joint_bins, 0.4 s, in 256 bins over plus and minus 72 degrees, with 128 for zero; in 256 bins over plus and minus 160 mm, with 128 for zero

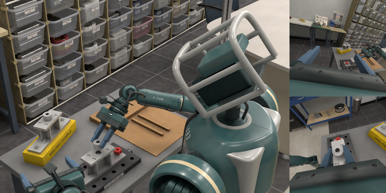R joints 47 33 -43 90 -92 69 -45, 526 -63 142, 13 77 -63, 99 -17 0, 33. L joints 8 34 43 139 -100 81 -5, 395 318 363, 87 -46 -18, -46 -89 3, 110. Torso joints 418. Base. Camera -261 916 1124, 44 -72 -54, -86 -52 0

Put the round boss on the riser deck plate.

127 127 127 127 127 127 127 3 128 128 128 128 128 128 128 255 128 128 128 128
